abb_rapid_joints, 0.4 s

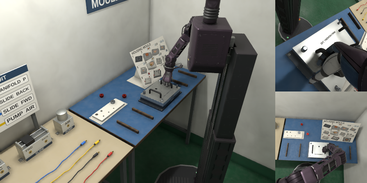R joints -6 70 -54 71 120 -30 -108, 186 -447 62, -13 -30 -94, 30 89 -33, 28, tips 12 -6 105, 17 32 95, 4 38 91, -8 32 89, -21 41 87. Torso joints 934. Base. Camera 242 1108 1070, 10 -82 -57, -99 -11 0
MoveAbsJ [-5.6,69.8,-54.2,70.9,119.6,-30.1,-108.0], vmax, fine, tool0;
g_MoveTo 28.5;
Set_thumb [12.4,-6.2,104.5];
Set_index [16.7,32.2,95.3];
Set_middle [4.2,37.5,91.2];
Set_ring [-8.3,32.1,89.0];
Set_little [-20.6,40.8,87.3];
Set_torso [933.9];
Set_base [0.0,0.0,0.0];

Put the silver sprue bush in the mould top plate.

MoveAbsJ [-3.5,70.4,-57.9,75.3,113.1,-25.4,-99.1], vmax, fine, tool0;
g_MoveTo 25.2;
Set_thumb [12.4,-6.3,104.7];
Set_index [16.5,30.4,91.4];
Set_middle [4.2,32.5,89.2];
Set_ring [-8.2,32.0,89.0];
Set_little [-20.1,41.0,87.3];
